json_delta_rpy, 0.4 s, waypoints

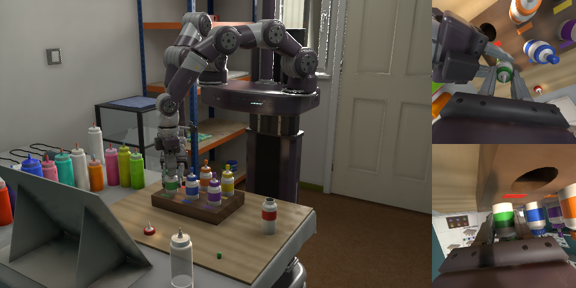R 449 -86 83, 71 44 -55, -53 85 1, 41. L 455 -83 131, -1 1 -100, 59 81 0, 33. Base. Camera 1358 728 597, -78 -54 -30, -57 82 -1

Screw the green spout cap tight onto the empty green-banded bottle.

{"right": {"position": {"x": 0.2, "y": -0.2, "z": -0.2}, "grip": 0.31}, "left": {"position": {"x": -0.7, "y": 1.0, "z": -3.0}, "rotation": {"roll": -0.3, "pitch": -0.1, "yaw": -54.7}, "grip": 0.23}, "base": {"forward": 0.1, "left": -0.1, "turn_left": 0.0}}
